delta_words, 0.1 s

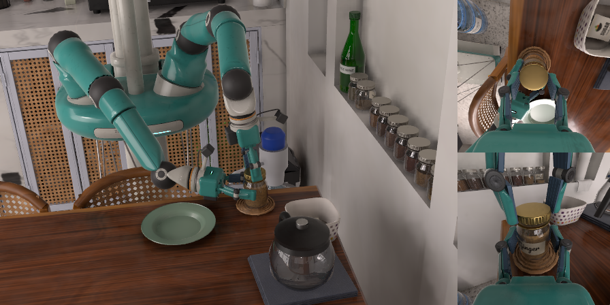R 24 809 1356, 98 8 -20, -20 0 -98, 59. L 23 758 1354, 13 99 3, 23 0 -97, 52. Camera 1633, -2 46 89, 100 5 0

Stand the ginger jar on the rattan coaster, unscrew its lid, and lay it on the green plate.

R right 1 down 1 tipaway 0 close 10 L near 3 tipnear 1 ccw 25 close 9
